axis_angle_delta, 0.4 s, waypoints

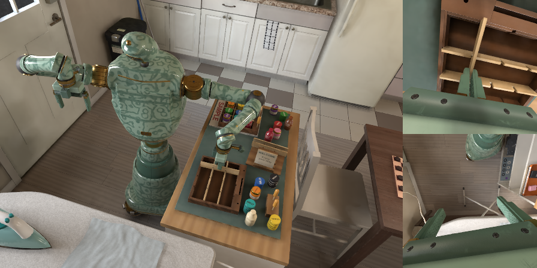R 330 -246 337, 0 0 -100, 0 100 0, 110. L 346 418 74, 1 0 -100, 99 -14 1, 4. Base. Camera 1227 354 1149, -71 -3 -70, -11 99 6

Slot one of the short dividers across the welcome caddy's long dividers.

right position: 0.1 0.1 0.0; rotation: -0.69 0.61 -0.40 0.1
left position: 0.0 0.0 -2.3; rotation: -0.19 0.89 -0.42 0.2; gripper: 0.0
base: 0.0 0.0 0.0
